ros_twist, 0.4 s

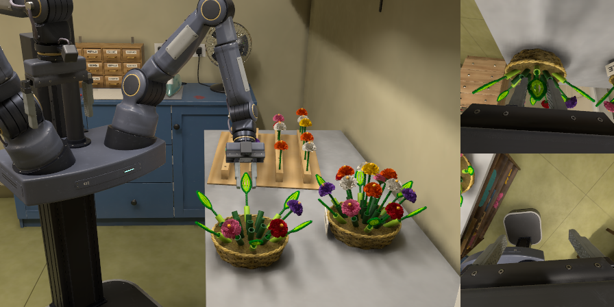R 390 -216 1204, 0 0 -100, 0 -100 0, 110. L 473 259 926, 54 -45 -71, 65 76 0, 32. Base. Camera 1312 -613 1512, -67 64 -38, 69 73 2

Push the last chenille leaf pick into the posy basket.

right_twist: {linear: {x: -0.001, y: 0.000, z: 0.000}, angular: {x: 0.00, y: 0.00, z: 0.00}}
right_gripper: {position: 0.110}
left_twist: {linear: {x: 0.024, y: -0.020, z: -0.032}, angular: {x: 0.00, y: 0.00, z: 0.00}}
left_gripper: {position: 0.000}
cmd_vel: {linear: {x: 0.000, y: 0.000}, angular: {z: 0.000}}
